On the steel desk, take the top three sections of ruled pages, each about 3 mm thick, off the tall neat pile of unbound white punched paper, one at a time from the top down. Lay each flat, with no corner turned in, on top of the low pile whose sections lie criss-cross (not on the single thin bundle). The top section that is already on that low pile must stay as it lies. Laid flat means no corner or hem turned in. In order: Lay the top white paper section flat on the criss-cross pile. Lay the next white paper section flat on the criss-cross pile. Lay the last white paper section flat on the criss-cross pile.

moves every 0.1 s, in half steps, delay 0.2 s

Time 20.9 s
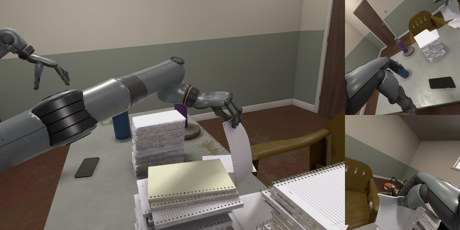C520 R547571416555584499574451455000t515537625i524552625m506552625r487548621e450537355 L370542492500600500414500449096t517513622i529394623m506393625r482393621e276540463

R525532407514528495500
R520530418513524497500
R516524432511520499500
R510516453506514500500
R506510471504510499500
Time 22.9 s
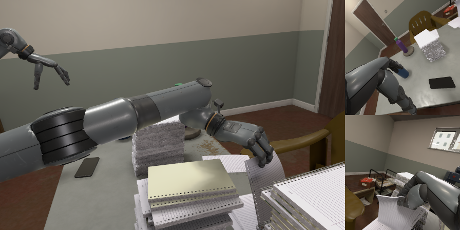C520 R556582386557582494554458427000t515538625i524552625m506552624r487548621e452540345 L370542492500600500414500449096t517513622i529394623m506393625r482393621e276540463

R499534512
R491538533
R484538552
R480536561
R480536561
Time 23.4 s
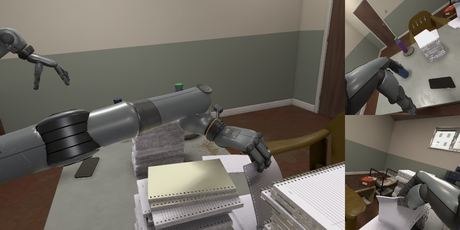C520 R555588391557582495554458427000t515538625i524552625m506552625r487548621e452544351 L370542492500600500414500449096t517513622i529394623m506393625r482393621e276540463

R483536556
R485538550
R486542544
R488546538
R490550522
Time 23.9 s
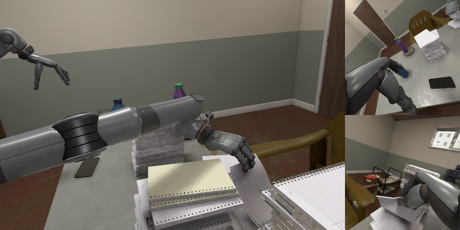C520 R550600407557582494554458427000t515538625i524552625m506552624r487548621e450551365 L370542492500600500414500449096t517513622i529394623m506393625r482393621e276540463

R492552506
R493550496
R494550492
R494548492
R494546492
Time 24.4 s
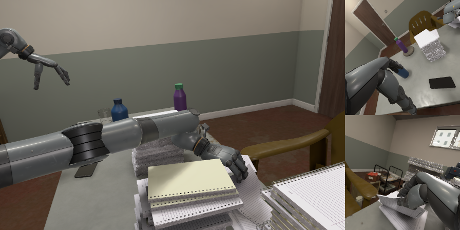C520 R548613410557582494554457427000t515538625i524552625m506552624r487548621e448558369 L370542492500600500414500449096t517513622i529394623m506393625r482393621e276540463

R496538493
R498532493t504521493
R499520496t503513495i500494497m500500499r500504501
R498512499t502499498i501506500m500509500r499511501
R498506501t502489499i501513500m500513500r499515500
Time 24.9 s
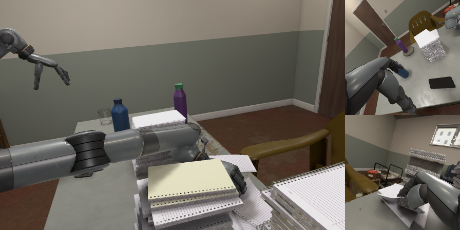C520 R547623408557582495554457427000t515538625i524552625m506552625r487549621e448563370 L370542492500600500414500449096t517513622i529394623m506393625r482393621e276540463

R498504506t502487499i501515499m500514500r499516499
Rt501487500i501514499r499512499
Rt500494500i501507499m500504500r499506500
Rt500499500i500502500r500502500
hold
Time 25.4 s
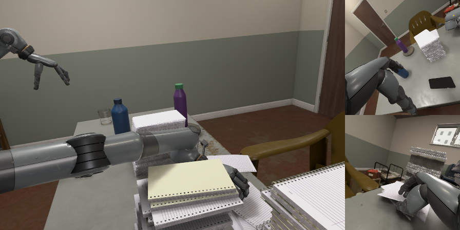C520 R547625409557582494554457427026t517525623i525568624m506568624r486568621e448564371 L370542492500600500414500449096t517513622i529394623m506393625r482393621e276540463

R498498501
R491492512
R485488525
R481484532
R479478532499498502500
